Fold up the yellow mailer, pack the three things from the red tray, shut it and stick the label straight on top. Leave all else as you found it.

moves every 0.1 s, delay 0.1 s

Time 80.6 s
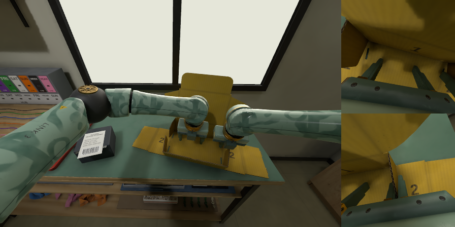C538 R556614338507595532598500478003e601536274 L522614346505597524598500480080e451547316 E514538

R498498495502503499500e498492500
R498499495502503499500
R498501496
R498503497502500499500
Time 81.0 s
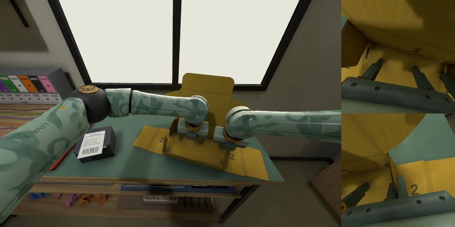C538 R556614336509594534597500474003e601534274 L522614345505597523598500479080e451547316 E514538

R498506497
R498509497
R498511497
R498512497499500500500
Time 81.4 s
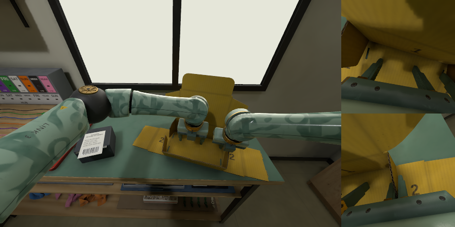C538 R556614336510593537597500474003e601534274 L522615346505597523598500479080e451547316 E514538

hold
hold
R499512498498500500505 L498509503
R500512499 L498503503
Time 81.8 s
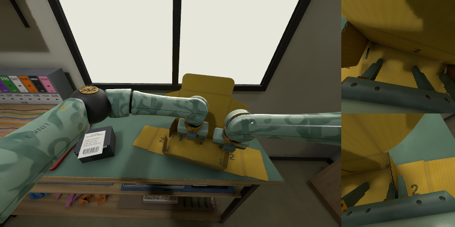C538 R556614337510592538596500474003e601535275 L522615346505597524598500479080e451547316 E514538

R500512500 L498490503
R501512500 L496475503500500500495
L492464504501501499500
L486462506502503500495
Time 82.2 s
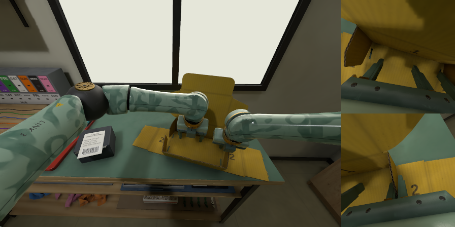C538 R556614336510592538597500474003e601534274 L521609346505597524598500479075e449543316 E514538

L478464510502505500500
L472469512502505499495
L468479513503504499500
L468489513504502499495
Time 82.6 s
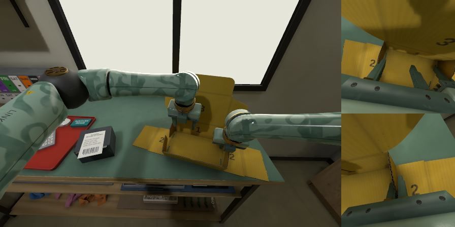C538 R556614336510592538597500474003e601534274 L512593349508596527596500473065e438535316 E514538

L474503511
L482515508502500500495
L491523505
L497526503500500500495
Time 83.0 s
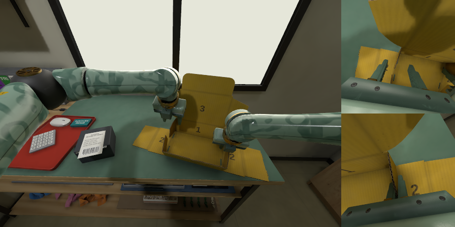C538 R556614336510592537597500474003e602534274 L500593353510595531596500471055e427536315 E514538

L500526503
L501523502500500500495
L501515501
L500506501500500500495
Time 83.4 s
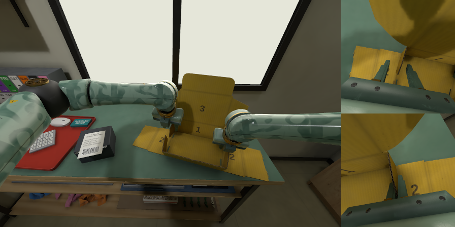C538 R556614336510592537597500474003e601534274 L500604354509594531596500471045e426542315 E514538

hold
L500501501499500500495
hold
L501501501500500500495
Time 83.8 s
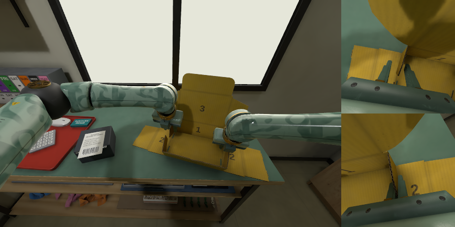C538 R556614336510592537597500474003e601534274 L499605354510595531596500471035e426543315 E514538

hold
L501501501500500500495
hold
L500501501500500500495
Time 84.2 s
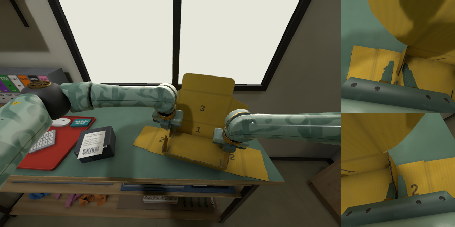C538 R556614336510592537597500474003e601534274 L500605354510594531596500471025e426543315 E514538

hold
L500501501500500500495
hold
L501501502499500500495
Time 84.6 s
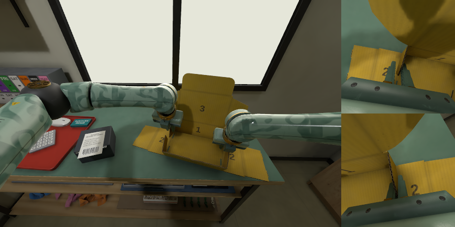C538 R556614336510592537597500474003e601534274 L499605354510594532596500471015e426543315 E514538

hold
L500501501500500500497
hold
L498501502500499501497
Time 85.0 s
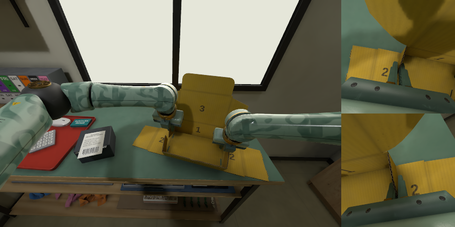C538 R556614336510592537597500474003e601534274 L500605354510594531595499470005e426543315 E514538

hold
hold
hold
hold
L496501504500498501505
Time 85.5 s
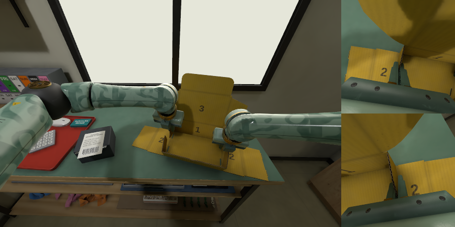C538 R556614336510592537597500474003e601534274 L500605353511595531595499469002e426543315 E514538

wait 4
R500501501500500500500
hold
hold
hold
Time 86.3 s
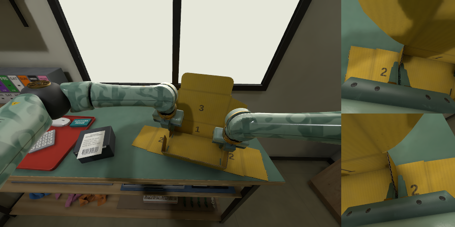C538 R555614336509592537597501475003e601534273 L500604353511595530595499469003e426543315 E514538

hold
R500499500500500500500
hold
R500500499
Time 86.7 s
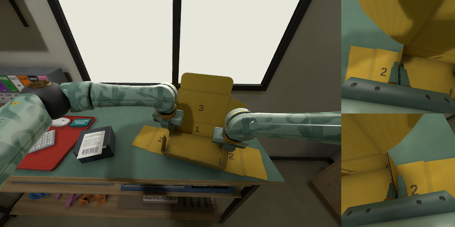C538 R555613336509592537597501476003e601534273 L500605353510595531595499470003e426543315 E514538

hold
R500499500500500500500
R500499500
L498501500
hold
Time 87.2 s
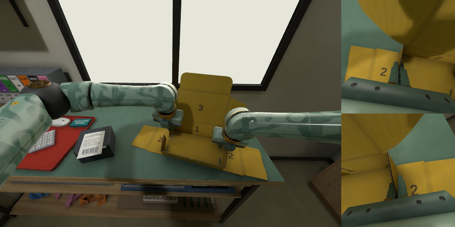C538 R555613336509593537597500476003e601534274 L500605353510595531595499470002e426543315 E514538

R500500499500501500511
hold
L499502499
L500503498
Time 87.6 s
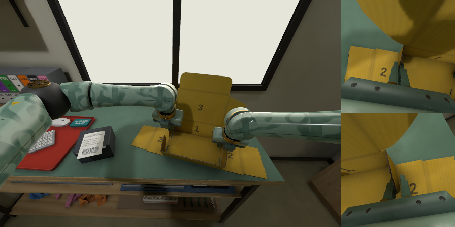C538 R555613336509592537597500475014e601534274 L499605353510595531596500471002e426543315 E514538

L500506496
L500510494
L500514492
L501519493
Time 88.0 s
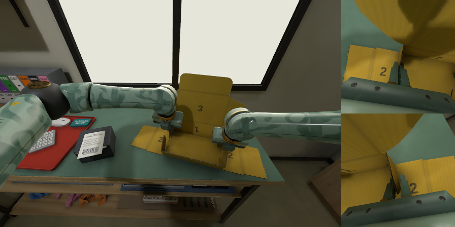C538 R555613337509592537597500475014e601534274 L500606353510594533596500471003e426543315 E514538

L502522495
R501501501 L502522498
L501522499
L501524499
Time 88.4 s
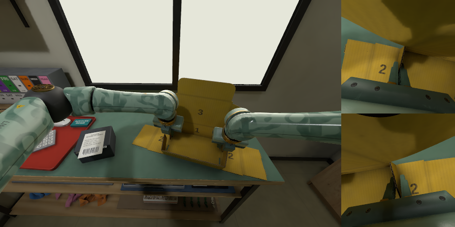C538 R555613337509592537597500475014e601534274 L500610352510594533596500471003e426546315 E514538

L501524500
L500521500
hold
hold
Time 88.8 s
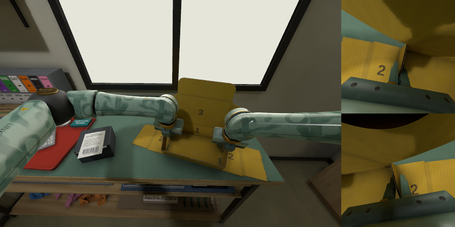C538 R555613337509592537597501475014e601534274 L500613352509594533596500471003e427548315 E514538

hold
hold
R500487495499501499506 L500514501498501500506
R500473489499502499500 L499515503
R497464488499501500500 L499512503499501500500
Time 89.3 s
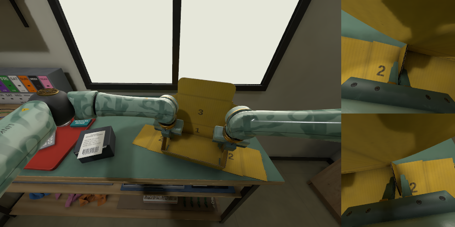C538 R555609335510593537597500474020e601532274 L500614351510594532596500470003e427548315 E514538

R493460488499500502496
R484466486496501507500
R476478481494501511496
R471488474493501512500
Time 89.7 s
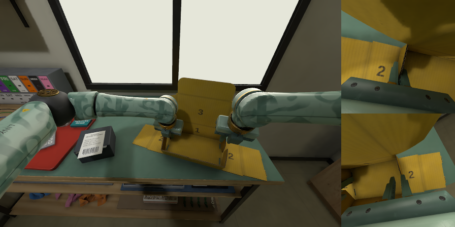C538 R550594328504594533596506473012e603523270 L500614352510594532595500470003e427549315 E514538

R471494466494501511497
R473498458497501507500
R476502453498500503497
R481510457
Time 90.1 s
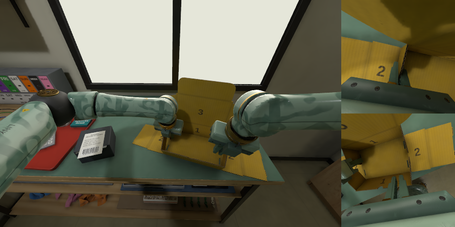C538 R538592312492596528594516471000e605519267 L500614352510594532595500470003e427549315 E514538

R487519466499500500500
R494528481
R500530498
R505523513 L499510503501500500500
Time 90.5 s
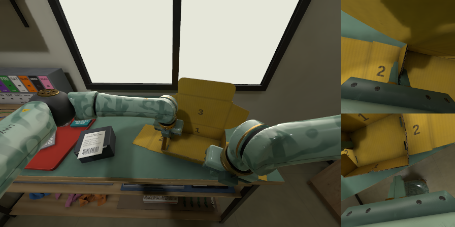C538 R534601300492596527594516471000e603520269 L500614352510594532595500470003e427549315 E514538

R507513522 L499510503502500499500
R508505525 L499510504504500498500
R508501524 L500510504507500498500
R505501516 L500510504510501496500
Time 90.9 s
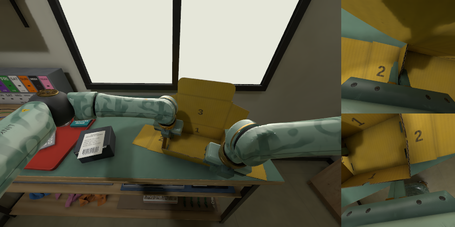C538 R537605308492596527594516471000e604526271 L500614352510593534596500470003e426549315 E514538

L500510504512501495500
R500500503 L500510503512501496500
R502500500 L500510502512500496500
R510501491 L500510502
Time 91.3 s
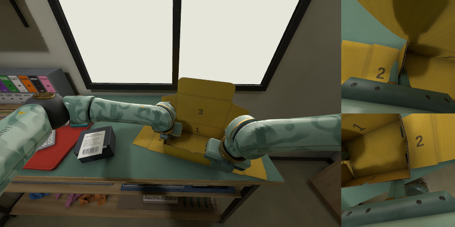C538 R538606311492596527594516471000e604527270 L500614353515588546595500469003e423550314 E514538

R520502482
R533503483
R544505489 L500511501
R549506495498500499500e530506466
